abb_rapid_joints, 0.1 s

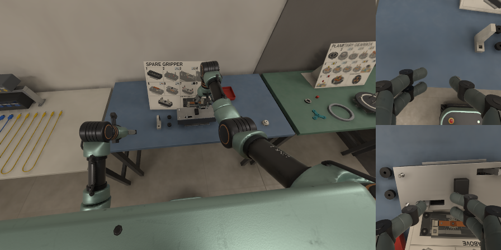R joints 48 -9 50 -6 -98 -84, 644 -150 927, 1 0 -100, 0 100 0, 33, tips 0 -26 146, 12 24 147, -12 25 147. L joints -3 8 125 7 -93 94, 480 264 947, 48 0 -88, 0 -100 0, 31, tips 0 24 145, 12 -24 146, -12 -24 146. Torso joints 781. Base. Camera 122 -1 1530, 54 -6 -84, -10 -100 0
T_ROB_R: MoveAbsJ [48.4,-8.8,50.0,-5.8,-98.3,-84.4], vmax, fine, tool0;
T_ROB_R: g_MoveTo 33.3;
T_ROB_R: Set_thumb [0.0,-25.9,145.8];
T_ROB_R: Set_index [11.5,24.4,146.5];
T_ROB_R: Set_middle [-11.5,24.6,146.7];
T_ROB_L: MoveAbsJ [-2.8,7.8,125.2,6.6,-93.4,94.4], vmax, fine, tool0;
T_ROB_L: g_MoveTo 31.0;
T_ROB_L: Set_thumb [0.0,24.3,144.8];
T_ROB_L: Set_index [11.5,-23.9,146.2];
T_ROB_L: Set_middle [-11.5,-23.8,146.2];
Set_torso [781.5];
Set_base [0.0,0.0,0.0];

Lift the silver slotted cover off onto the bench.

T_ROB_R: MoveAbsJ [48.6,-8.3,49.5,-5.3,-98.0,-84.7], vmax, fine, tool0;
T_ROB_R: g_MoveTo 33.2;
T_ROB_R: Set_thumb [0.0,-25.8,145.9];
T_ROB_R: Set_index [11.5,24.6,146.4];
T_ROB_R: Set_middle [-11.5,24.5,146.8];
T_ROB_L: MoveAbsJ [-2.5,6.4,125.1,5.3,-93.8,93.6], vmax, fine, tool0;
T_ROB_L: g_MoveTo 31.5;
T_ROB_L: Set_thumb [0.0,24.0,144.8];
T_ROB_L: Set_index [11.5,-23.8,146.1];
T_ROB_L: Set_middle [-11.5,-24.0,146.1];
Set_base [-10.3,37.9,0.0];
